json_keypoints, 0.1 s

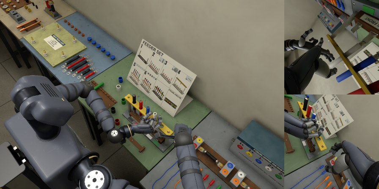R 481 -240 1002, 0 0 -100, 82 57 0, 50, tips 15 14 124, 24 79 125, 7 79 125, -10 40 66, -21 39 59. L 496 -79 1002, 96 25 9, -26 97 3, 29, tips 15 -25 124, 23 -68 125, 7 -69 125, -10 -41 61, -22 -40 56. Base. Camera 11 -491 2027, 42 43 -80, 72 -69 0
{"right": {"points": [480.6, -240.8, 1122.1, 452.0, -260.4, 1002.0, 509.5, -220.6, 1002.2], "thumb": [14.9, 14.2, 124.5], "index": [23.8, 79.4, 125.3], "middle": [6.7, 79.0, 125.1], "ring": [-9.6, 40.1, 65.7], "little": [-20.9, 39.3, 59.2]}, "left": {"points": [380.8, -108.7, 991.1, 490.2, -55.0, 1002.8, 502.7, -102.2, 1001.2], "thumb": [15.2, -24.9, 124.3], "index": [23.3, -68.4, 125.3], "middle": [6.6, -69.0, 125.4], "ring": [-10.3, -40.5, 61.3], "little": [-22.1, -39.7, 55.6]}, "base": [0.0, 0.0, 0.000]}

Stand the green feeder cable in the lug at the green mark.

{"right": {"points": [480.6, -240.6, 1122.2, 452.0, -260.2, 1002.1, 509.4, -220.5, 1002.3], "thumb": [14.9, 14.4, 124.5], "index": [23.8, 79.8, 125.3], "middle": [6.7, 79.1, 125.1], "ring": [-9.7, 40.3, 65.5], "little": [-21.4, 39.2, 58.6]}, "left": {"points": [375.7, -110.1, 993.5, 485.0, -56.2, 1005.2, 497.6, -103.6, 1003.5], "thumb": [15.4, -24.9, 124.3], "index": [23.2, -68.3, 125.3], "middle": [6.6, -69.2, 125.4], "ring": [-10.4, -40.1, 63.2], "little": [-21.7, -39.7, 57.4]}, "base": [0.2, 0.0, 0.000]}
